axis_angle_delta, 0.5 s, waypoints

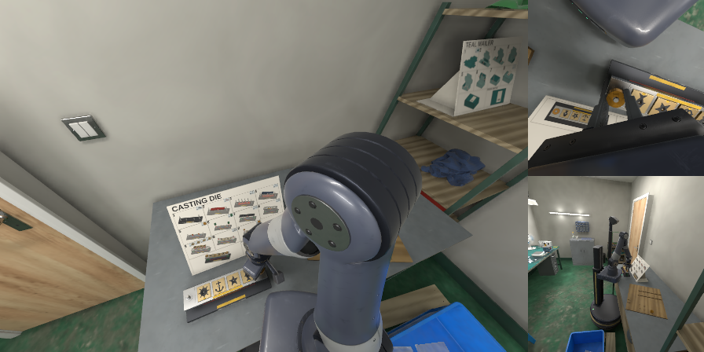R 224 212 99, 0 0 -100, -90 43 0, 29. Base. Head 9 45. Camera 21 167 765, 70 11 -71, 16 -99 0

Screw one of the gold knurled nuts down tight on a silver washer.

position: 0.0 0.0 0.0; rotation: 0.00 -0.01 1.00 37.8; gripper: 4.0
base: 0.0 0.0 0.0
